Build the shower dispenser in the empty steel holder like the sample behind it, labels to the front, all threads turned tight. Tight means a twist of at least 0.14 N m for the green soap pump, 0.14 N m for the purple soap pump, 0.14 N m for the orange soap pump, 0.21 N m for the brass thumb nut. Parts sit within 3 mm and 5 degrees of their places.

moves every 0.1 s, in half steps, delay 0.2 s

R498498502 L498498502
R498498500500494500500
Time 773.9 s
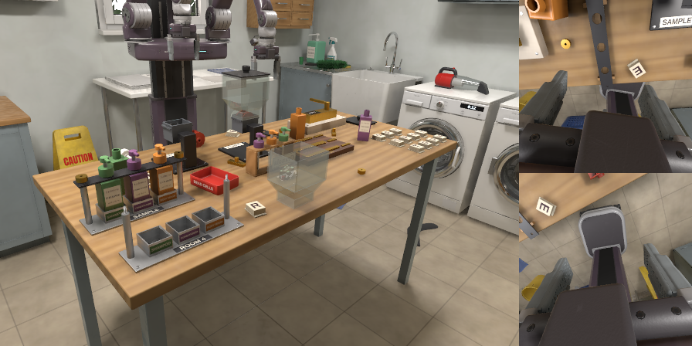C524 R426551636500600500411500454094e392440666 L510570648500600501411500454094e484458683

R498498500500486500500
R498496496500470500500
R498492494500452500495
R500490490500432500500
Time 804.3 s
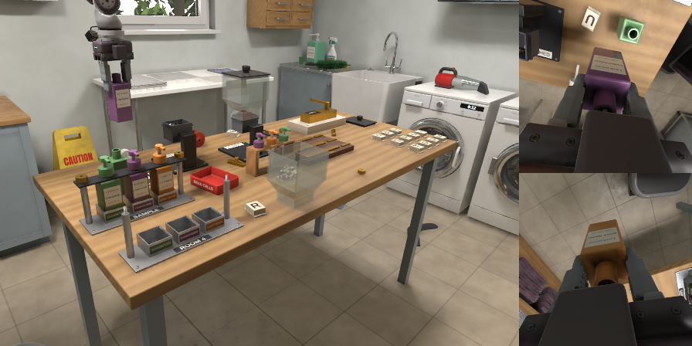C524 R369568355500600500451500587049e349446371 L399560521500600500433500425050e345463500

B527433534
B526436533
B525438531
B524441529
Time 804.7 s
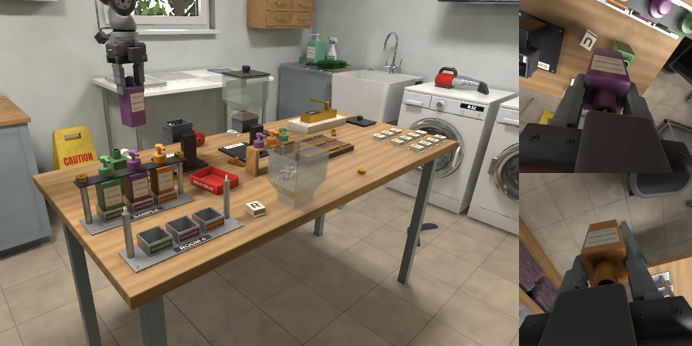C524 R402568340500600500442500581049e377446356 L413560508500600500442500418050e360463484

B523444528
B522446527
B519451525
B518455523
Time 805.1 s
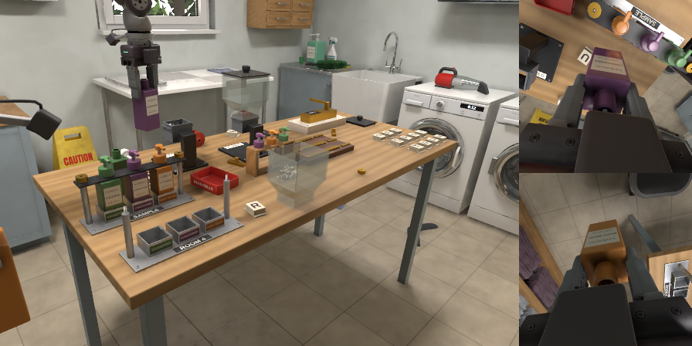C524 R429568332500600500435500576049e403446345 L425560501500600500449500414050e375463471

B516459521
B515462519
B513466517
B511471514
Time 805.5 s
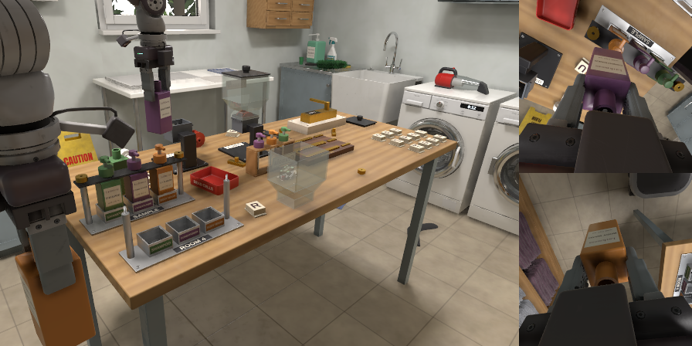C524 R449568327500600500430500571049e423445339 L434560495500600500455500411050e386463462

B509475512
B508480510
B506485508
B504491505
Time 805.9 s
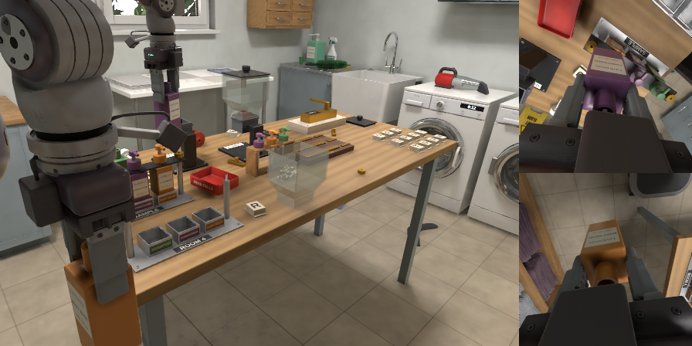C524 R461568325500600500427500569049e437446335 L440560492500600500458500409050e395463457

B501495502
hold
hold
hold
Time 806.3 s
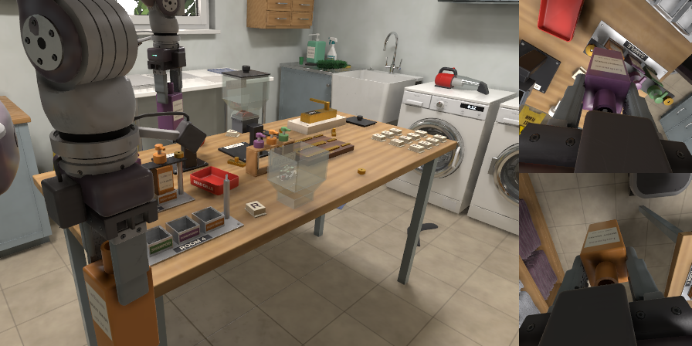C524 R466568324500600500426500568049e442445334 L443560491500600500460500408050e397463455

hold
hold
L498490498
L498480490500502500500
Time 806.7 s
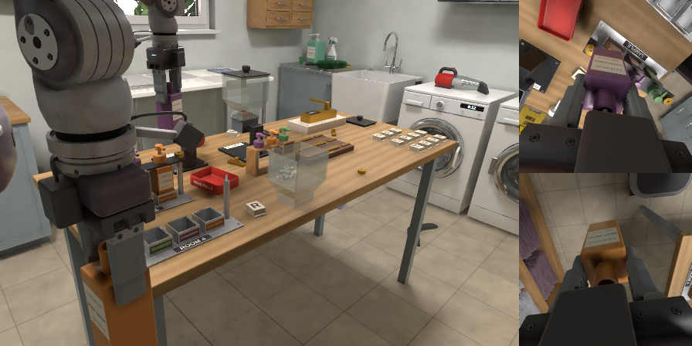C524 R465568324500600500426500568049e442446333 L442560491500600500460500408050e398463455

L506474470500508500500
L514478446500514500500
L522496420500520500500
L529512402500524500500
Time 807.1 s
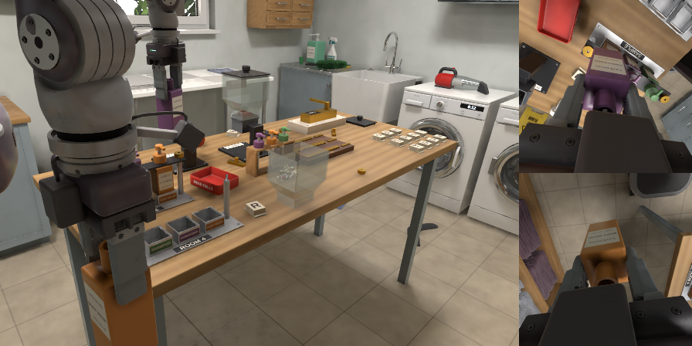C524 R465568324500600500426500568049e442446333 L444556487500600500457500410050e397461453

L533526394498526500500
L533532392498526500500
L531540392498526500500
L531546394498526498500
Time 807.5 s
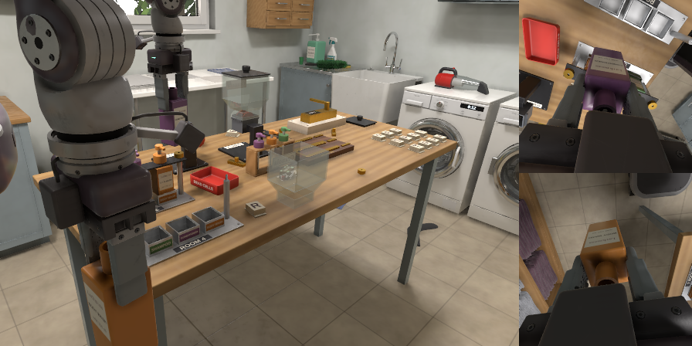C524 R466568324500600500426500568049e442446333 L450559470500600500444500417050e401459443

L527564404498524498500
L522578424500520498500
L512596454500512498500
L504604482
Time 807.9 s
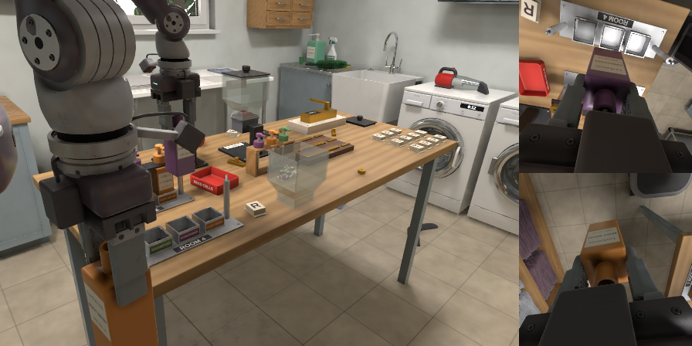C524 R466568324500600500426500568049e442446333 L457569448499600500429500429050e408464433

L498596498
L496578502
L498550502
L498532502
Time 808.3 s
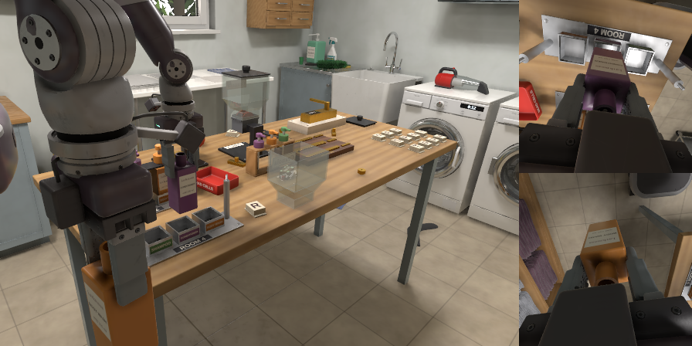C524 R466568324500600500426500568049e442446333 L459589442499600500426500433050e416477432

L498514500
hold
hold
hold
